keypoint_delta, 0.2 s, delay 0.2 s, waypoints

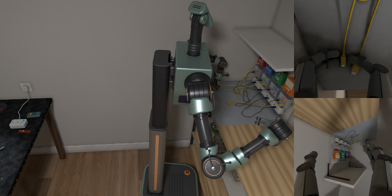R 640 810 844, 38 58 73, -89 0 46, 126, tips 0 -75 146, 12 74 147, -12 74 147. L 595 1097 1617, 0 100 1, -6 1 -100, 18, tips 0 19 129, 12 -16 130, -12 -16 131. Base. Camera 1096, 0 60 80, 100 0 0

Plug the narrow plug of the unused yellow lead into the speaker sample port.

R500500501500500498501499499t500500500i500500500m500500500 L501501500499500512497501489t500494500i500507500m500507500 B500500500
